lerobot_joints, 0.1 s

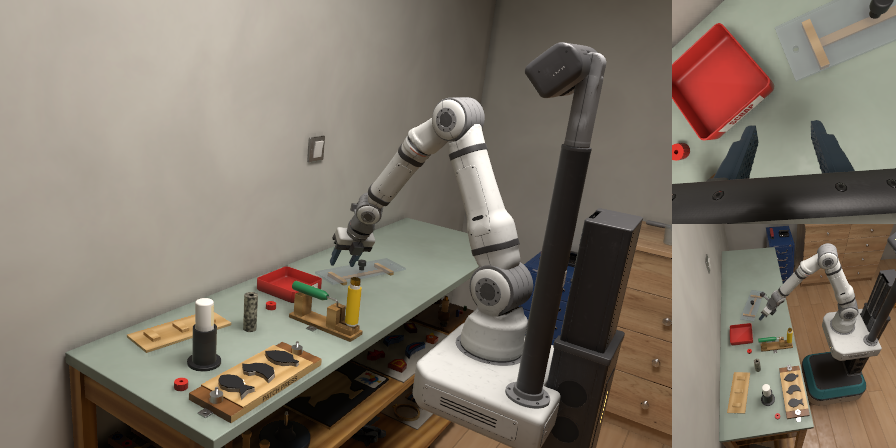R joints 11 21 124 -42 9 -113, 575 -124 928, 45 -19 -87, -58 -80 -12, 52. Torso joints 474. Base. Camera -323 1311 1564, 52 -80 -29, -82 -56 8
{"j1.pos": 11.1, "j2.pos": 21.1, "j3.pos": 123.7, "j4.pos": -42.0, "j5.pos": 8.9, "j6.pos": -113.2, "grip.pos": 48, "t1.pos": 474.2, "forward.pos": 0.0, "left.pos": 0.0, "turn_left.pos": 0.0}

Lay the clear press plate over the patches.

{"j1.pos": 20.8, "j2.pos": 25.8, "j3.pos": 121.3, "j4.pos": -43.9, "j5.pos": -3.9, "j6.pos": -126.0, "grip.pos": 48, "t1.pos": 474.2, "forward.pos": 0.2, "left.pos": 0.0, "turn_left.pos": 0.0}
